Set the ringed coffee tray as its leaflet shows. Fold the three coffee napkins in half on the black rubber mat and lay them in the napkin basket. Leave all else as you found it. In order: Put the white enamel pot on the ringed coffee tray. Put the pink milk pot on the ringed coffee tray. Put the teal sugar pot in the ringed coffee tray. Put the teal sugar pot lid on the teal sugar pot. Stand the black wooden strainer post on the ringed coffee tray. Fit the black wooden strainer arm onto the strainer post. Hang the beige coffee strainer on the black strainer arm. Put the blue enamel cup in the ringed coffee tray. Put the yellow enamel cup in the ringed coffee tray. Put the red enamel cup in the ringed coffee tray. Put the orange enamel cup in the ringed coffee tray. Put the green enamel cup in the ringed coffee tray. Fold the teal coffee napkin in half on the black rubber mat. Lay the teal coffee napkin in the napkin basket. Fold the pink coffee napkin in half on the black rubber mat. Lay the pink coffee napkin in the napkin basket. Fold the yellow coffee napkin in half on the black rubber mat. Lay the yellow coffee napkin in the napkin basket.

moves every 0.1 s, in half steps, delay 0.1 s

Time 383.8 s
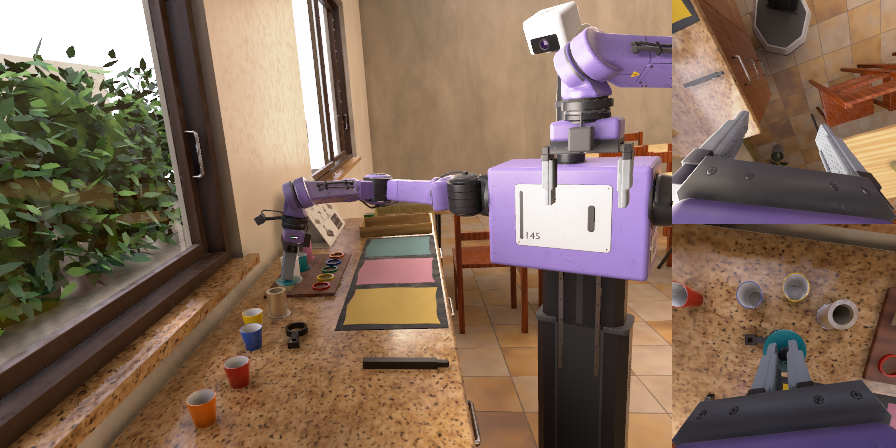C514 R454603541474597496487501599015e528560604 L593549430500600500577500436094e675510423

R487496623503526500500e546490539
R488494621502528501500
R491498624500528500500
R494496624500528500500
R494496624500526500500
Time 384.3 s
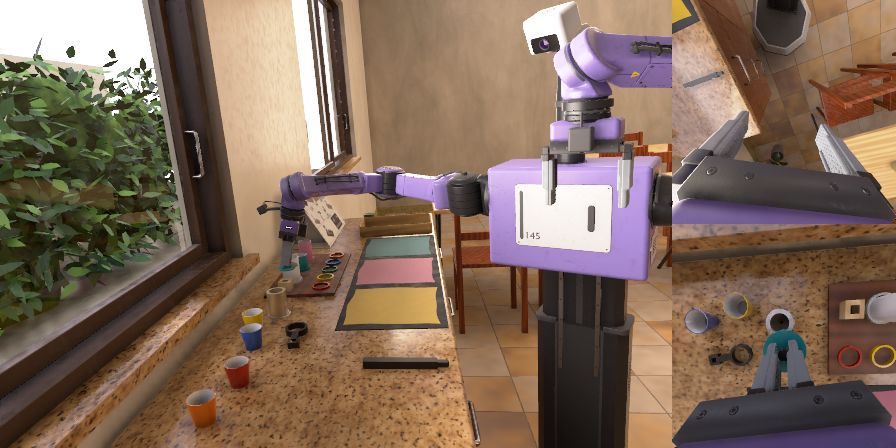C514 R451602569474597501508501600015e538558612 L593549430500600500577500436094e675511423

R495496622502526501500
R495496622502526501500
R495498622501526498500
R495498622501526498500
R495500622500526500500
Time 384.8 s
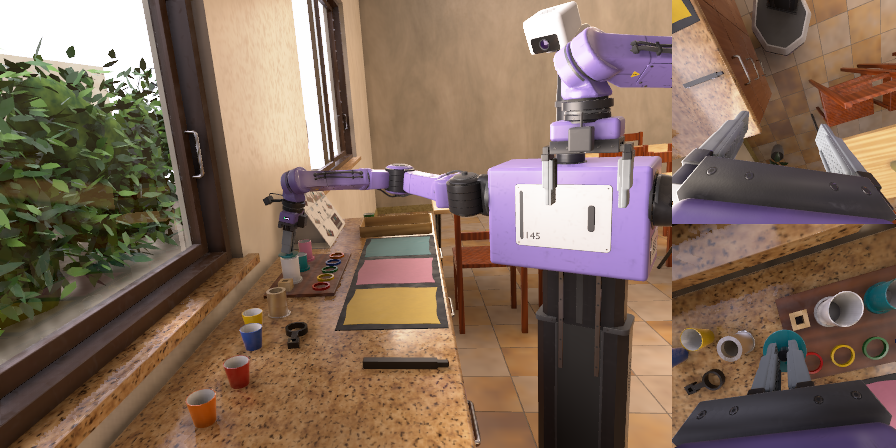C514 R450601597476597507529501596015e544558615 L593549430500600500577500436094e675511423

R500500623502526501500
R501502625502526501500
R503502623502524501500
R504506622500524500500
R505508620500522500500
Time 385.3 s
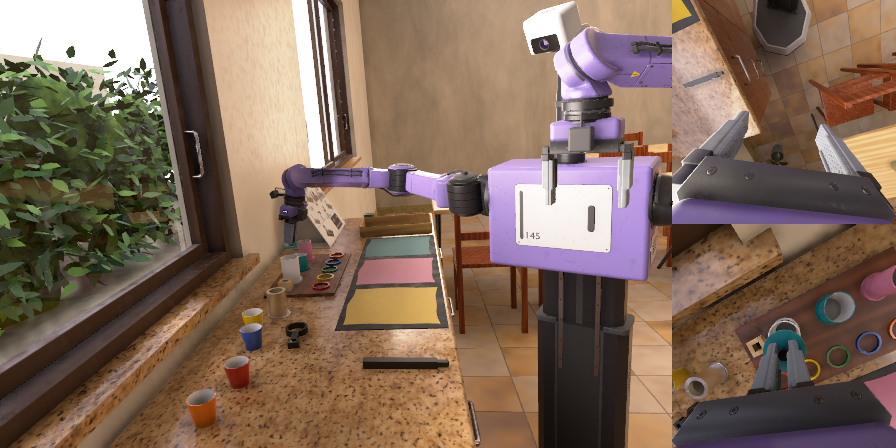C514 R450602626477597511547501588015e546558616 L593549430500600500577500436094e675511423

R505512615502522501500
R505516605502518501500
R505532578503514500500
R504546551503510500500
R500552524
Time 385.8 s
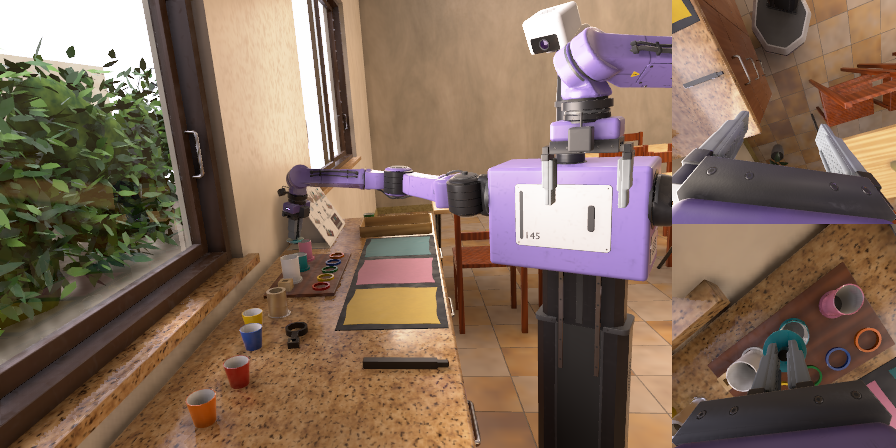C514 R451607649480597515560500580015e542560614 L593549430500600500577500436094e675511423

R501548508
R500534500
R501522498
hold
hold
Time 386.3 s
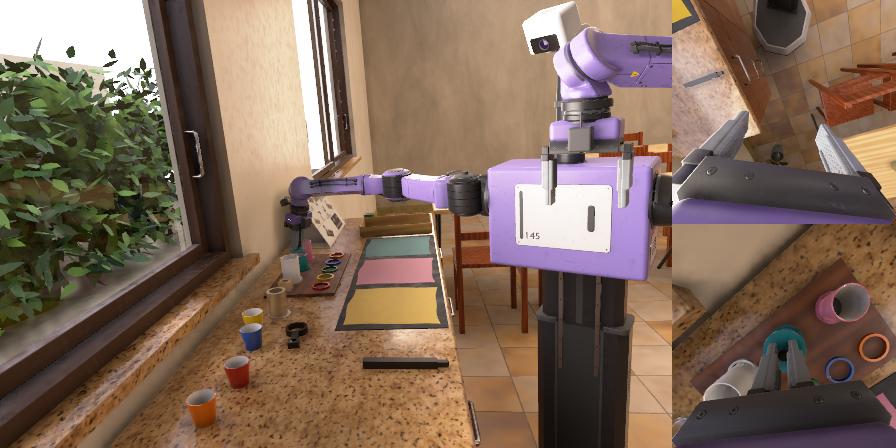C514 R451616651480597516561500579015e542562614 L593549430500600500577500436094e675511423

hold
R500500500
R500502500
R500506500
R501508498
R503508500
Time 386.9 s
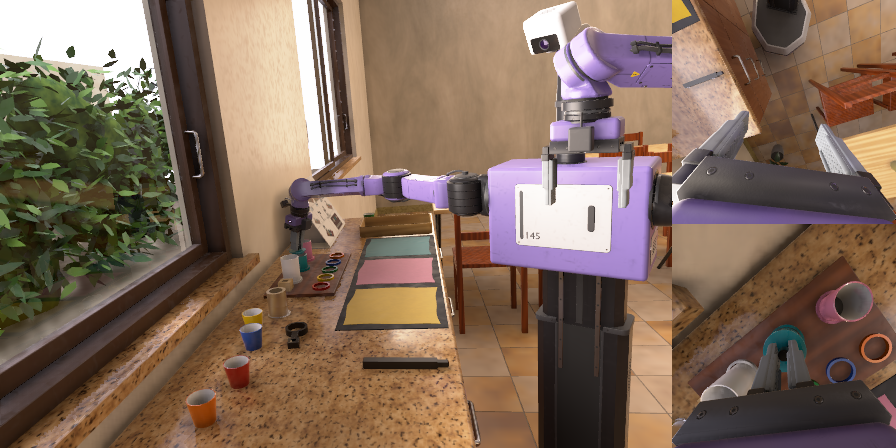C514 R451617651480597516561500579015e541562614 L593549430500600500577500436094e675511423

R503508500
R502510501
R500510500
R498510499
R500508497
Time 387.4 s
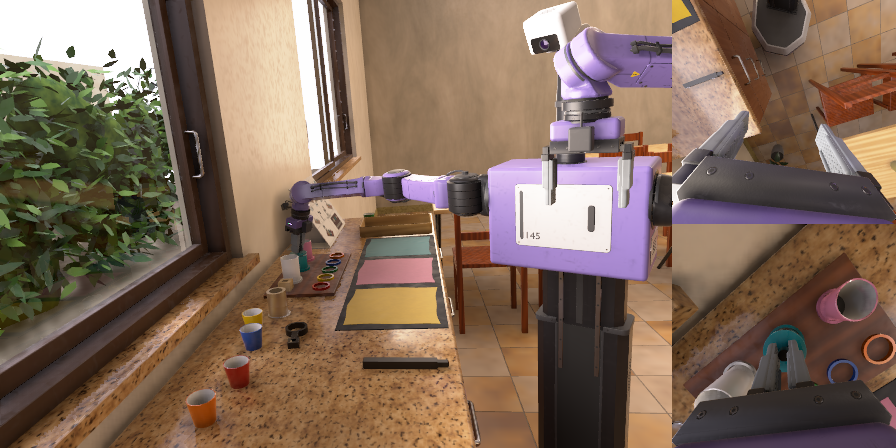C514 R451619651480597516561500579015e542563614 L593549430500600500577500436094e675511423

R501508498
R502508501
R500508500
R500506500
hold
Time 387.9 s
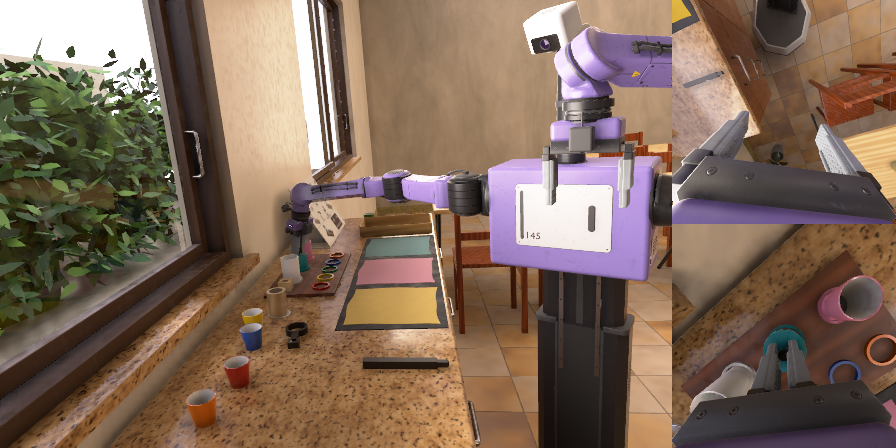C514 R452620651479597516561500579015e542563614 L593549430500600500577500436094e675511423

R499502502
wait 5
R500502500500500500530
hold
hold
hold
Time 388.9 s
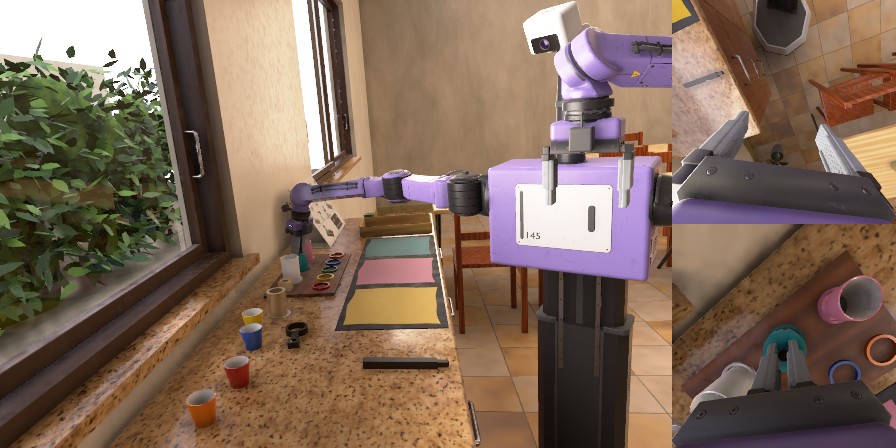C514 R452620651479597516561500579015e542563614 L593549430500600500577500436094e675511423

hold
hold
hold
hold
R500488500
R500474500
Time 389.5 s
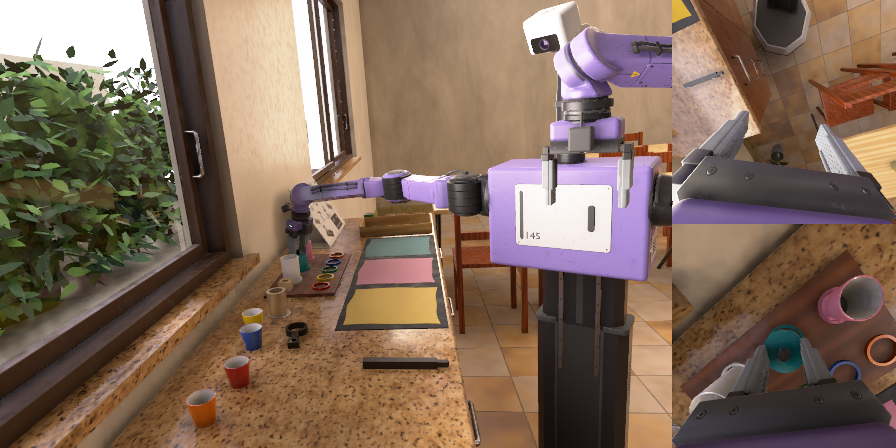C514 R452620651480597516561500579045e542563614 L593549430500600500577500436094e675511423

R500452500
R501432496
R505416478
R508414457500496500500
R513436427500494503500
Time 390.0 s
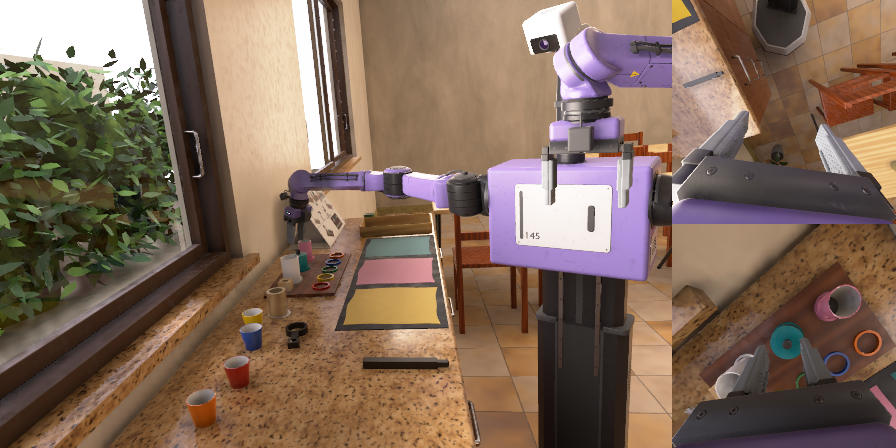C514 R452605648479597515560500580045e544558615 L593549430500600500577500436094e675511423

R516464401500492503500
R520488388502492501500
R519498382502490501500
R520502381502490501500
R520502381499490502500e518498507
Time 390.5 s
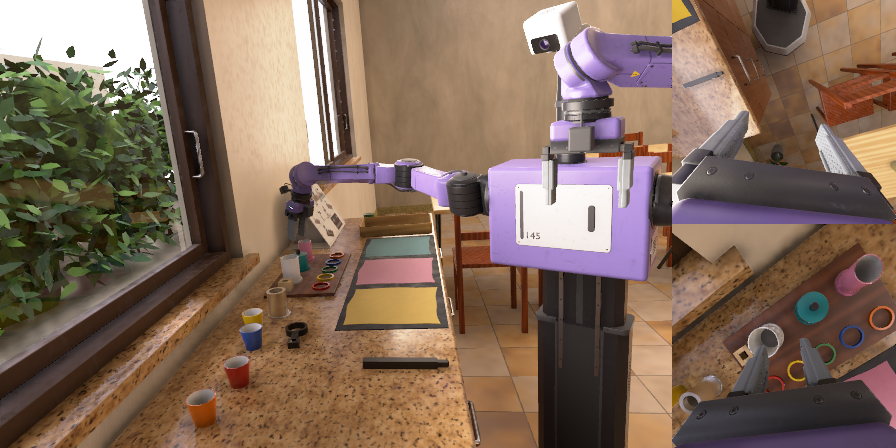C514 R456600624476596516555500584045e553555619 L593549430500600500577500436094e675511423

R520502381499492502500e510496503
R520502381499492502500
R520502381502490501500
R520502381502490501500
R523504380502490501500
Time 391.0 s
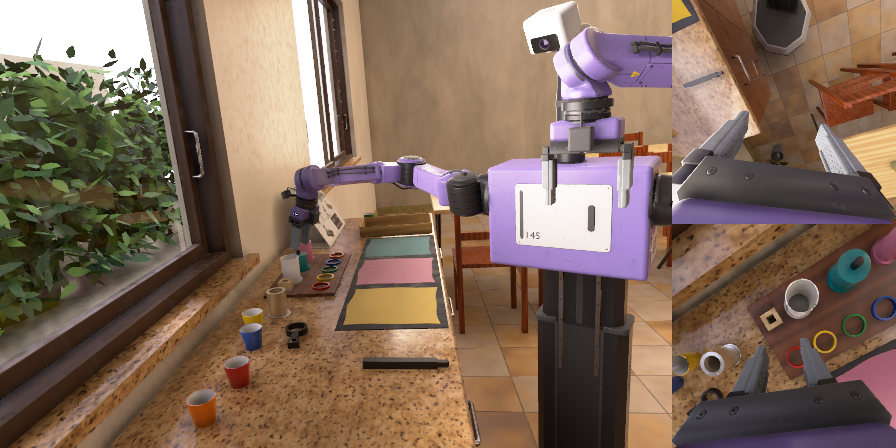C514 R460601597473595515549500587045e553553619 L593549430500600500577500436094e675511423

R523504380499490502500
R526504383499490502500
R531504384499492502500
R535506385500492503500
R537506387502492501500
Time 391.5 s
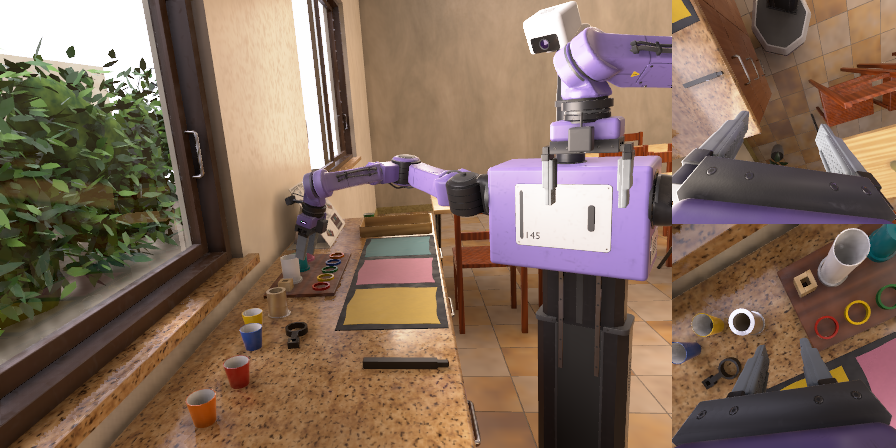C514 R467602570470594513543501590045e548552616 L593549430500600500577500436094e675511423

R538506388502490501500
R542506389500490503500
R545508391500492503500
R550508393500492503500
R551510394500492503500
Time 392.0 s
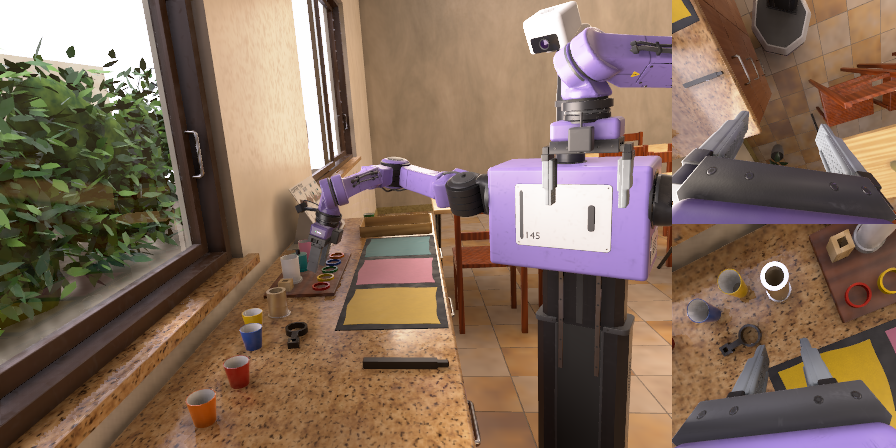C514 R476603545467594512536500593045e537553610 L593549430500600500577500436094e675511423

R556512395500492503500
R557512396500492503500
R560512399502492501500
R563512401502492501500
R565512403500492503500
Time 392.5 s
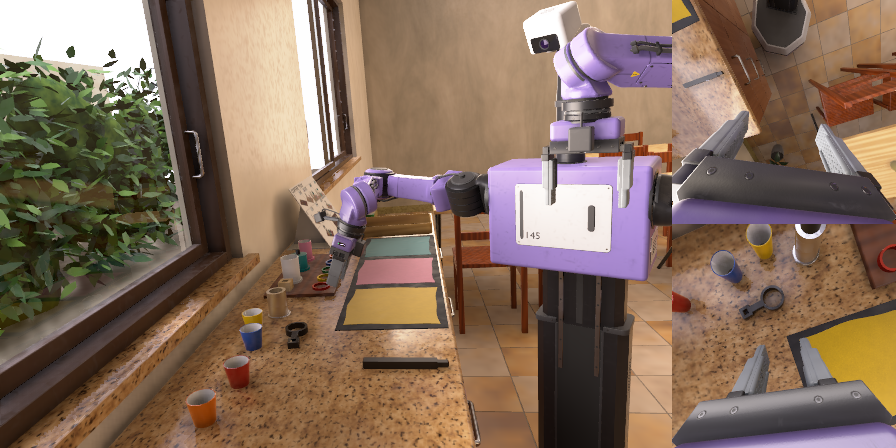C514 R490606521464593511531500595045e523559598 L593549430500600500577500436094e675511423

R569514404500492503500
R571516405500492503500
R572514406500492503500e452552396
R572514406500492503500
R574516408500492503500
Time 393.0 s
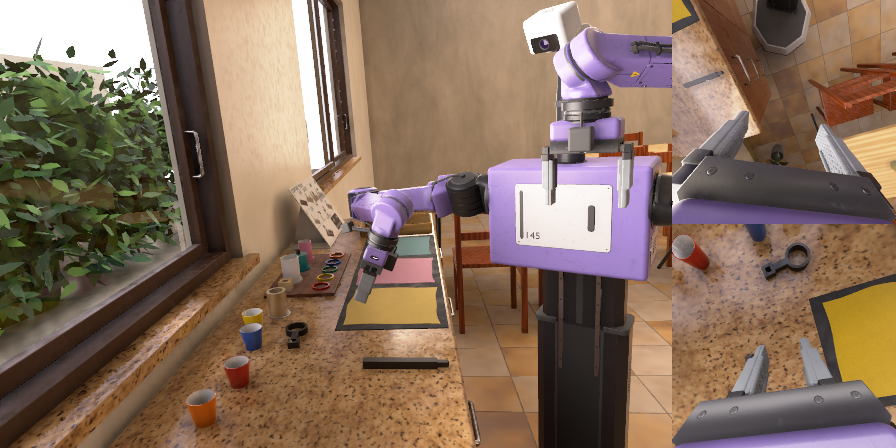C514 R506609500462592509524500597045e511571576 L593549430500600500577500436094e675511423

R572516406500494503500e471502386
R571516408500494503500e479482382
R568520411500494503500e488476385
R562534421500494503500e498498398
R550552438499494502500
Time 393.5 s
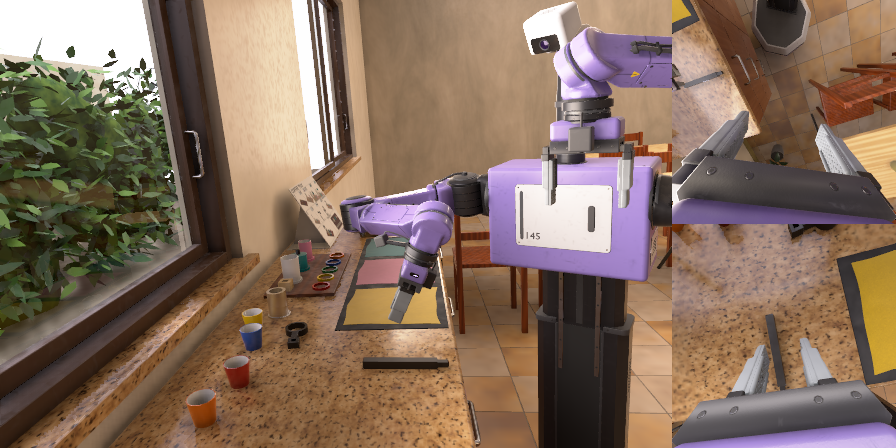C514 R522614479459591508520500598045e507569549 L593549430500600500577500436094e675511423

R531564461
R516570482
R504562495
R502552501e507536504
R500534500e505528507
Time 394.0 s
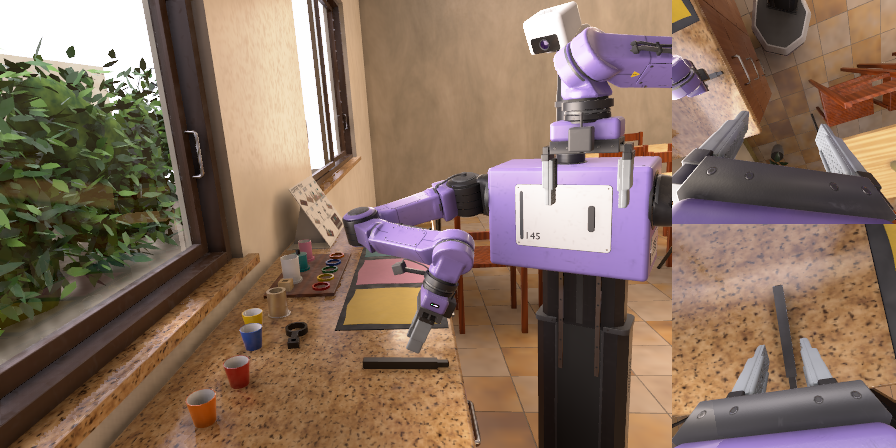C514 R526627474458591507518500598045e508576543 L593549430500600500577500436094e675511423

R500522500
hold
hold
hold
R499512502
R500524503
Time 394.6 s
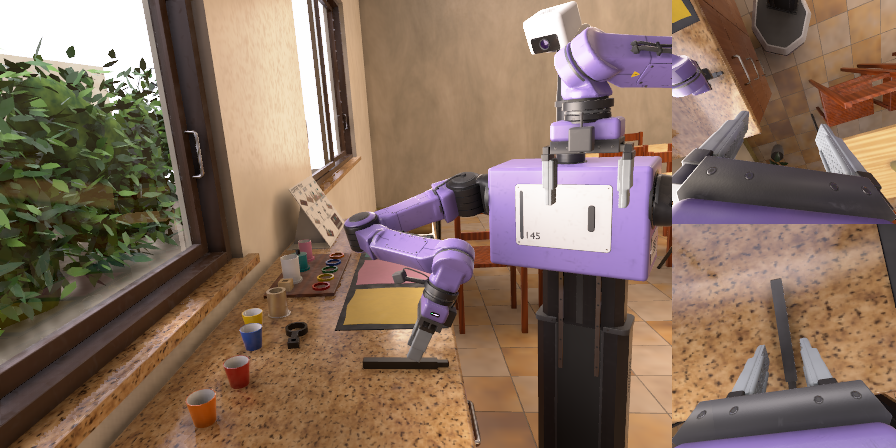C514 R526631474458591507518501598045e509580544 L593549430500600500577500436094e675511423

R500532503502502501500
R502530501
R502526501
R502518501
R502510501
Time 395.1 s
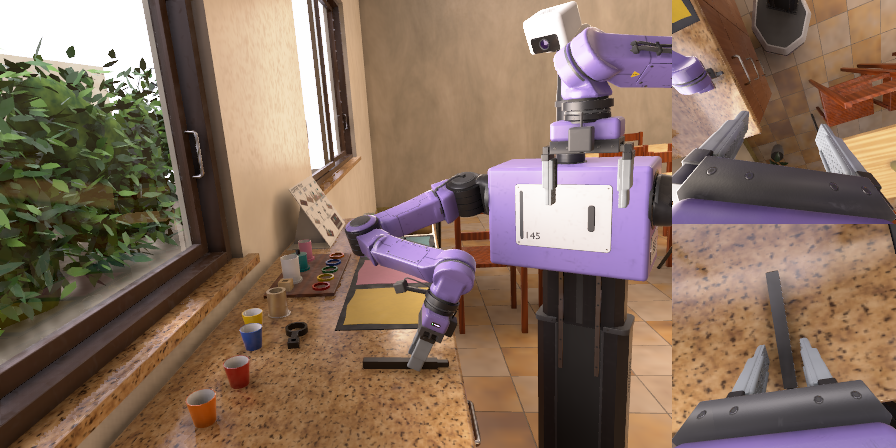C514 R526637474458590508519500598045e509583544 L593549430500600500577500436094e675511423

R500504500
hold
R500500500501502498460
R500500500501502498460
R500500500500500500460
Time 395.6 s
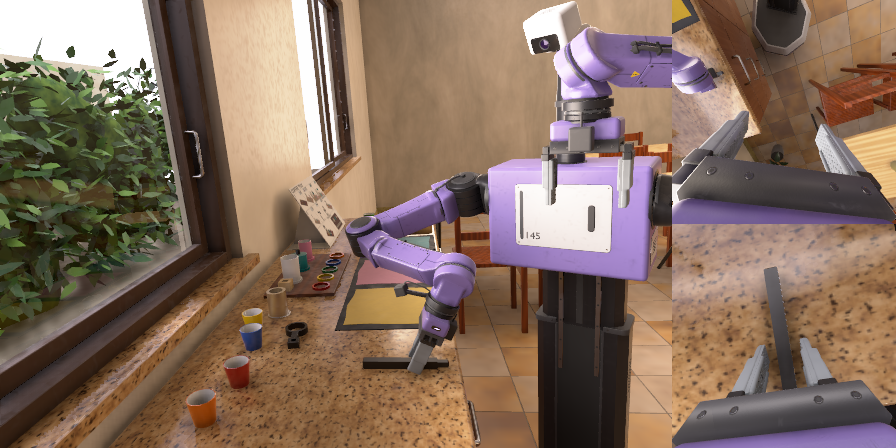C514 R526638474458591509519500598024e510583543 L593549430500600500577500436094e675511423

hold
hold
hold
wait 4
R500490500e500504503
R500474500
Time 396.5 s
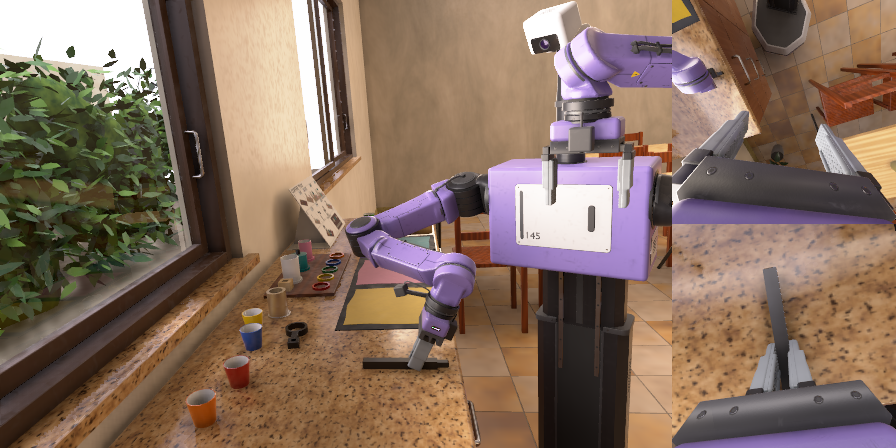C514 R526638474458591508519500598017e510583544 L593549430500600500577500436094e675511423

R500448500
R499424502500502500500
R494404508499506502500e487440502
R484394515495510503500e490434512
R469402527489520507500e490438533
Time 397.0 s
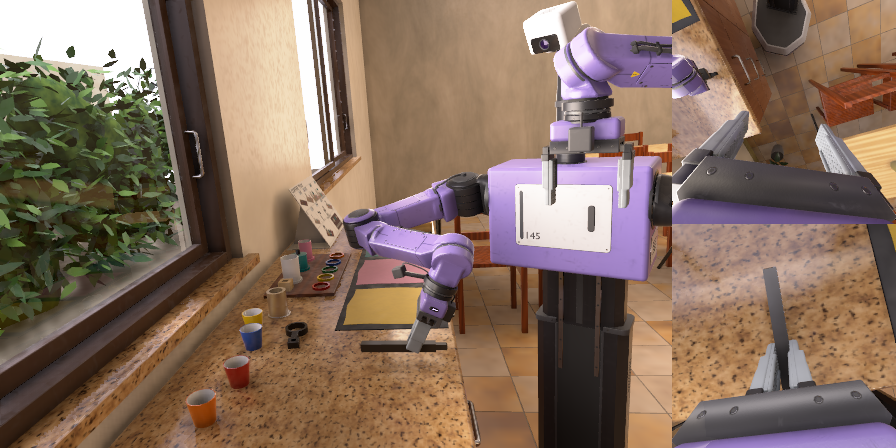C514 R525623475458590508521501598017e507573545 L593549430500600500577500436094e675511423

R453418539487528510500e491446553
R447438547484534513500e496462560
R444454550481536513500
R444464550481536513500
R444466550481536513500
